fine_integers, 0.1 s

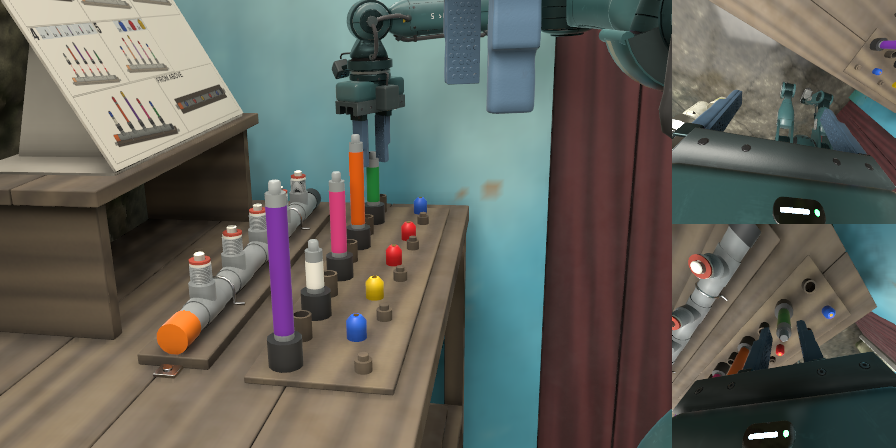R 380 -536 117, 0 0 -100, -72 -69 0, 35. L 368 224 321, 0 0 -100, 0 -100 0, 110. Base. Camera 453 629 365, -1 -96 -29, -100 2 -4
38016,-53634,11666,-28891,12274,60,3540,36764,22439,32111,31413,14,28,11000,0,0,0

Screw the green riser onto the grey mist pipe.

38007,-53622,9368,-28884,12270,41,3540,36767,22444,32111,31413,14,27,11000,-15,-20,-3
